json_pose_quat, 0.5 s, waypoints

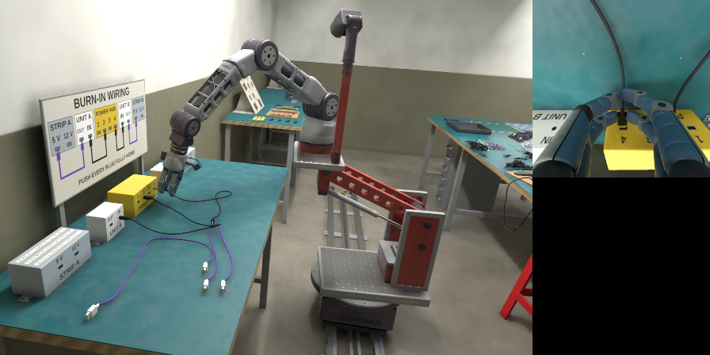R 815 487 46, 25 -1 -97, 5 100 0, 0, tips 18 -2 147, 18 7 147, -18 14 146, -18 -11 146. Base. Camera 401 1727 570, 6 -94 -34, -99 -8 6
{"arm": {"position": [0.815, 0.487, 0.046], "rotation": [0.128, 0.024, 0.992, -0.004], "gripper": 0.000, "thumb": [0.018, -0.002, 0.147], "index": [0.018, 0.007, 0.147], "middle": [-0.018, 0.014, 0.146], "ring": [-0.018, -0.011, 0.146]}, "base": [0.000, 0.000, 0.000]}

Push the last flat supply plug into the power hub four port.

{"arm": {"position": [0.811, 0.488, 0.046], "rotation": [0.122, 0.025, 0.992, -0.005], "thumb": [0.018, 0.029, 0.125], "index": [0.018, -0.037, 0.114], "middle": [-0.018, -0.027, 0.118], "ring": [-0.018, 0.029, 0.117]}}
